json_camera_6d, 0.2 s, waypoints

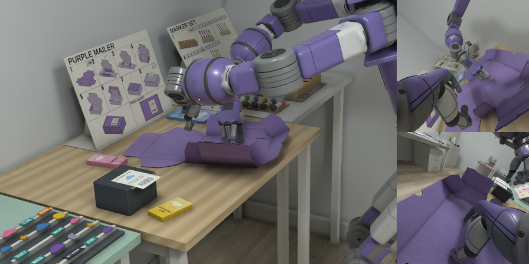R 119 35 2003, 17 93 32, -31 36 -88, 46, tips 16 5 123, 15 89 124, 6 43 74, -10 40 66. L -15 -25 1840, -6 78 62, -27 58 -77, 21, tips 17 -22 106, 17 -72 107, 6 -44 74, -10 -40 66. Base. Camera 1548, -5 -93 -36
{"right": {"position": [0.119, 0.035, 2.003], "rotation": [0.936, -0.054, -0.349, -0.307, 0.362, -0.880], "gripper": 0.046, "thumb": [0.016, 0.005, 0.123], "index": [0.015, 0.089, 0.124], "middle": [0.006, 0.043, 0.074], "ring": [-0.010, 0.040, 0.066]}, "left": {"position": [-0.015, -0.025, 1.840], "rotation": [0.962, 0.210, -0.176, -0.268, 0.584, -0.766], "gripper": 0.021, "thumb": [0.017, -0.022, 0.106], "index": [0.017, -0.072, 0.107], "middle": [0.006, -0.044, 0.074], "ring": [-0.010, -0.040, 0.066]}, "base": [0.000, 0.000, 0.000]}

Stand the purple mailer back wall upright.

{"right": {"position": [0.123, 0.048, 2.006], "rotation": [0.936, -0.066, -0.347, -0.303, 0.353, -0.885], "gripper": 0.031, "thumb": [0.014, 0.015, 0.124], "index": [0.015, 0.093, 0.124], "middle": [0.006, 0.043, 0.074], "ring": [-0.010, 0.040, 0.066]}, "left": {"position": [-0.041, -0.017, 1.882], "rotation": [0.954, 0.269, -0.130, -0.272, 0.603, -0.750], "gripper": 0.021, "thumb": [0.016, -0.022, 0.106], "index": [0.016, -0.072, 0.107], "middle": [0.006, -0.043, 0.074], "ring": [-0.010, -0.040, 0.066]}, "base": [0.000, 0.000, 0.000]}
